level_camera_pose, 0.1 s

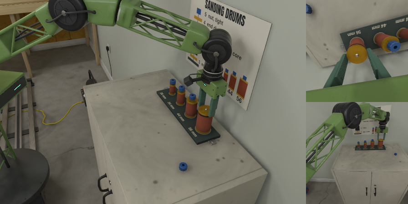R 196 553 713, 0 100 0, -40 0 92, 54. Base. Camera 656, 1 59 81, 100 -1 0
R549638428500600500460500592054 B500500500

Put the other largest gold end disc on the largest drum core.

R549639428500600500460500592065
